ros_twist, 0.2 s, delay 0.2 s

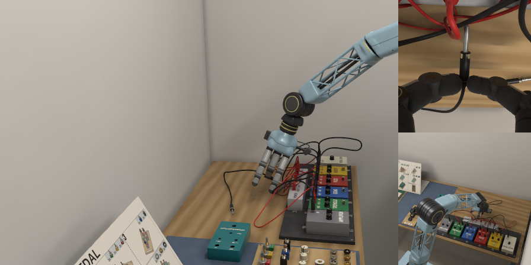R 738 -120 81, 37 10 -92, -16 99 4, 5, tips 0 -15 158, 30 94 176, 0 13 160, -30 95 176. Base. Camera 241 1500 722, 41 -87 -27, -91 -41 -5

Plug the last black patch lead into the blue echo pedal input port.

twist: {linear: {x: -0.041, y: -0.009, z: 0.011}, angular: {x: -0.01, y: -0.02, z: 0.00}}
gripper: {position: 0.000}
thumb: {thumb_x: 0.000, thumb_y: 0.000, thumb_z: 0.000}
index: {index_x: 0.000, index_y: 0.000, index_z: 0.000}
middle: {middle_x: 0.000, middle_y: 0.000, middle_z: 0.000}
ring: {ring_x: 0.000, ring_y: 0.000, ring_z: 0.000}
cmd_vel: {linear: {x: 0.000, y: 0.000}, angular: {z: 0.00}}
